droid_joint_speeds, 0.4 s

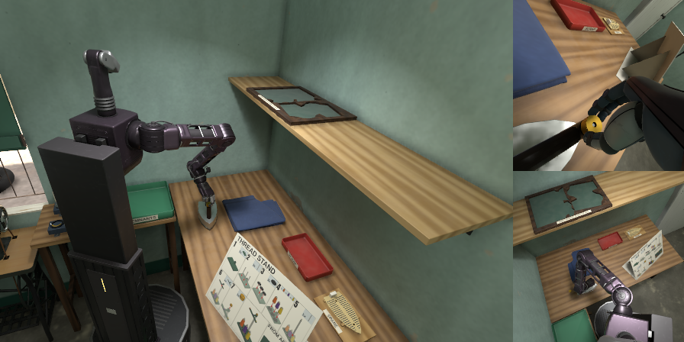R joints 82 42 -141 109 -106 75 19, 301 -288 144, 0 0 -100, -55 -84 0, 18, tips 11 23 104, 20 54 106, 6 55 105, -9 36 47, -18 35 43. Torso joints 874. Base. Camera -794 -709 1048, 84 15 -51, 22 -97 8

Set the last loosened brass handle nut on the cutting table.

[0.07, 0.04, 0.00, 0.08, 0.01, 0.05, 0.00, 0.96, -0.001, -0.005, 0.002, 0.001, 0.002, -0.001, -0.002, 0.004, 0.001, 0.000, 0.000, 0.000, 0.000, 0.000, 0.000, 0.000, 0.000, 0.000, 0.000]
